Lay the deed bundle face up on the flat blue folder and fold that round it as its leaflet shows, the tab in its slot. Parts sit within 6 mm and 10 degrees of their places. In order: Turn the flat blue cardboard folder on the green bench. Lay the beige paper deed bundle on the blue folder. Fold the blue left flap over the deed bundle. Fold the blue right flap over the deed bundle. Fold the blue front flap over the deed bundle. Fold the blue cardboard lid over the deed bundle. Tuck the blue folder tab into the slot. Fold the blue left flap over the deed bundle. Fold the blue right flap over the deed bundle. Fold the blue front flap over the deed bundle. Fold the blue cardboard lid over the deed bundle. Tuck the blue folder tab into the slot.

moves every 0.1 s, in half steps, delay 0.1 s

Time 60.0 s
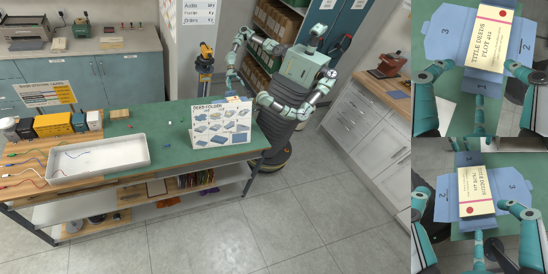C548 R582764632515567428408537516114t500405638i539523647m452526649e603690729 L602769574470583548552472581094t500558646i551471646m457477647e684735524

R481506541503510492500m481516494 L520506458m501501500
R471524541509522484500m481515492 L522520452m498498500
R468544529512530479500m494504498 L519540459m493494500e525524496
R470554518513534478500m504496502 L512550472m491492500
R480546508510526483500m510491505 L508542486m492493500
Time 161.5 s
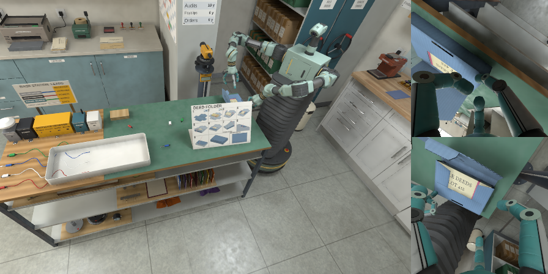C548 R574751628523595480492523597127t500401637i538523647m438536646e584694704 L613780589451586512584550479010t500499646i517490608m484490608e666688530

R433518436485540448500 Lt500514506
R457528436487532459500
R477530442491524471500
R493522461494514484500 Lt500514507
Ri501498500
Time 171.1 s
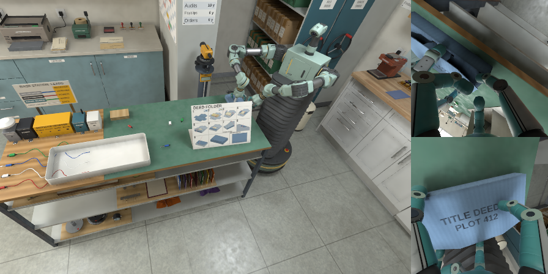C548 R589780609499597525538477590128t500401637i538525646m438536646e575699658 L613780589451586512584551479009t500500646i517490608m484490608e666687531

Ri502494500m500497503
Ri501494500m502496503 Lt500515507
Ri501495501m505495503
R504498498498498499500i499497501m508494501
hold
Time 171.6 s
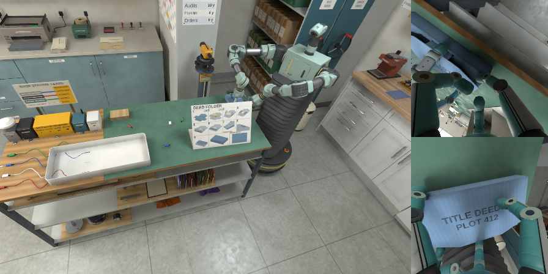C548 R589780608500597524536478591129t500401637i541519647m437536648e575699658 L613780589451586512584551479009t500500646i517490608m484490608e666687531

Ri497504500m502500498
Ri495507499m500501497 Lt500514507
Ri493510499m500501497
Ri492510498m503499498
R502500501i494506499m504496500
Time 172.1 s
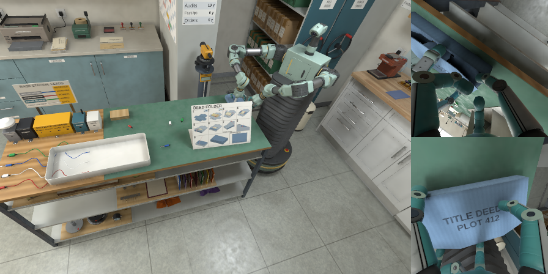C548 R589780608499597523535478591130t500401637i537527646m437538644e575699658 L613780589451586512584551479010t500499647i517490608m484490608e666687531

Ri496500500m506493503
hold
hold
hold
Ri506489501m501499502 Lt500515506
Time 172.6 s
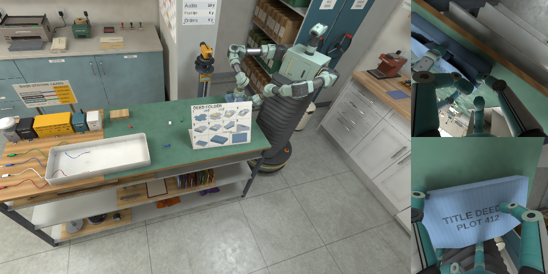C548 R589780608499597523535478591129t500400637i536528646m438536646e575699658 L613780589451586512584551479010t500499647i517490608m484490608e666687531

Ri508485502m502498503
R502500501500502500500i508485502m503498503
R503500502i507487501m505496503
R503500502500504500500i501494500m506496501 Lt500515507
R503500502i495502499m506496499
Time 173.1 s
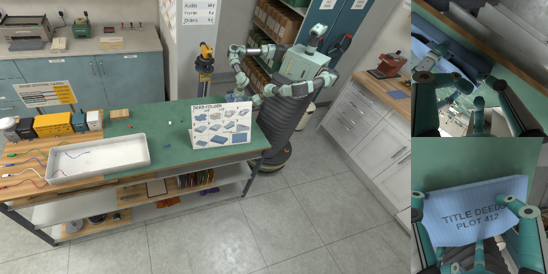C548 R589780608499597524537478590130t500399636i545514648m438535648e575699658 L613780589451586512584551479010t500500646i517490608m484490608e666688531

R503502502498502499500
R503502502497502498500
R502502504495502497500i490513499m498500499
R502502504496502495500i489513499m498499500
Ri488512499m498498501
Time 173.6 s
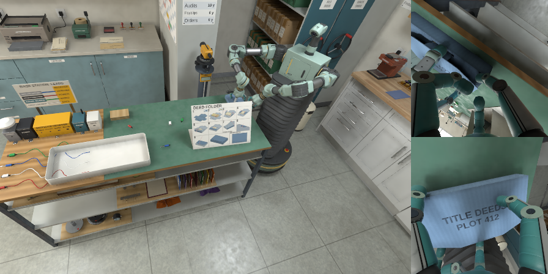C548 R589780608500597522537479590129t500401637i540523646m437537646e575700660 L613780589451586512584551479010t500500646i517490608m484490608e666688531

R503502502498502496500i488511499m500496502
R502502501i490507500m503495502
Ri494501502m507494502
hold
Ri509488501m504500499
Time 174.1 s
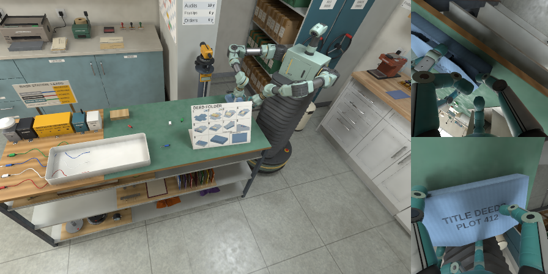C548 R589780609501598522537479590128t500401637i533530646m437535647e575700660 L613780589451586512584551479010t500500646i517490608m484490608e666687531

Ri511487500m505500499
Ri512487500m506501499
Ri511487499m507500500
hold
Ri501496500m505498502
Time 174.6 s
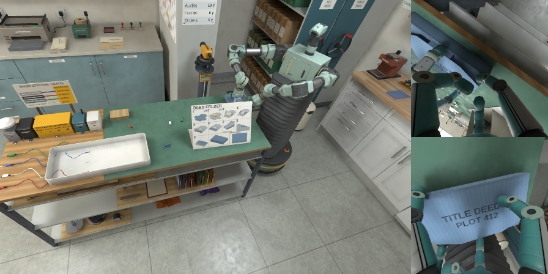C548 R589780608501598522539480590131t500400636i547515646m440537646e575700660 L613780589451586512584551479010t500500646i517490608m484490608e666687531

hold
R503500502
R506500512500510497500
R513498524502528497500
R520498538503548495500
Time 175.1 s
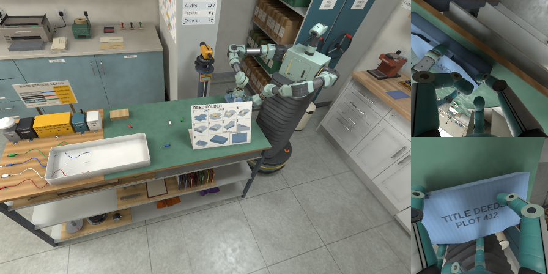C548 R590780609503598521542480588130t500400636i547513646m441536647e575701662 L613780589451586512584551479010t500500646i517490608m484490608e666687531

R523496551503564495500i488512501m496499500
R523496551502562494500i487512501m495500499
R518496540499552494500i486512500
R512498525495536494500i493507499
R508500513492520494500i501500500m500501500
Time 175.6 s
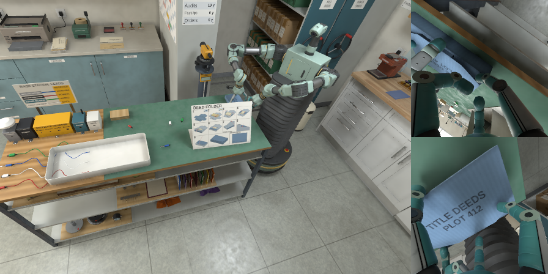C548 R594780617513597519570478568127t500399636i532527646m438535646e576703673 L613780589451586512584551479010t500500646i517490608m484490608e666687531

R504502508489510495500i508495500
R504504505486504495500i515491500
R502504504489502495500i518491500 Lt500516506
Ri520492501
Ri518492501
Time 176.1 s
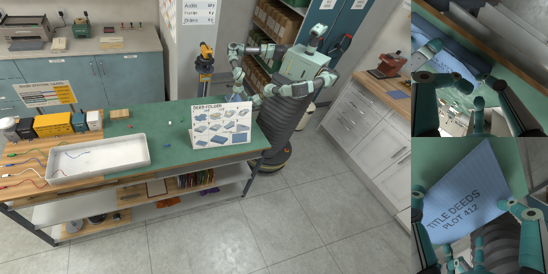C548 R594780618517598512573479565131t500399636i543520645m438536647e577705678 L613780589451586512584551479010t500500646i517490608m484490608e666688531

Ri511495502 Lt500515507
hold
Lt500514507
R500506503497498500500
R497504500503498502500
R492500497514496505500
R489496495518496503500
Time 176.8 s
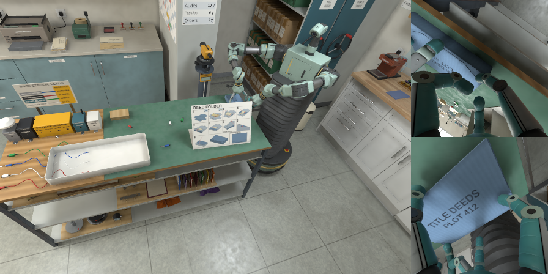C548 R594779618517598513573479565133t500399636i548517647m438536647e576704676 L613780589451586512584551479010t500500646i517490608m484490608e666688531

R486492492517496500500i487507499
R490490493i483509498
Ri487507499
R500494497503498500500i497501499
Ri501499500
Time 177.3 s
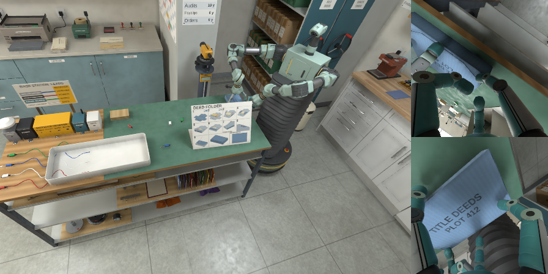C548 R592779617516596522572473564127t500401637i538524646m438536647e575703671 L613780589451586512584550479010t500500646i517490608m484490608e666687531

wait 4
R500498500
R500500500
hold
hold
hold
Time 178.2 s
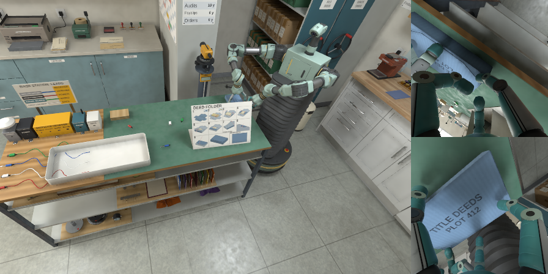C548 R592779617516596522572473564127t500401637i539523646m438536647e575703671 L613780589451586512584551479010t500500646i517490608m484490608e666687531

L503506500
L503502500
L503496500
L505490496t500513506
L513472485500502497500
L524454470499504494500
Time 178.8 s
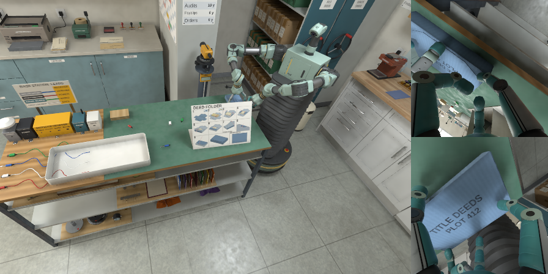C548 R591779617517596522572473564127t500401637i539523646m438536647e575703671 L613778588451587512584550479013t500505649i517490608m484490608e666686530

L535448454497506493500
L541454446497508493500t500495498
L541468446497508493500t500489495
L534480455499508494500t500488495
L522488472
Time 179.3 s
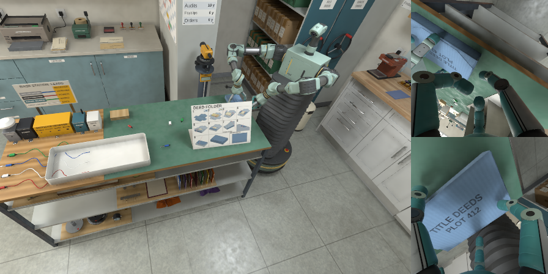C548 R592779617516596522572473564127t500401637i539523646m438536647e575703671 L619771579456589513585546474012t500503648i517490608m484490608e673675524

L513494485
Lt500499499
hold
hold
R500470500
R497442505496500502500
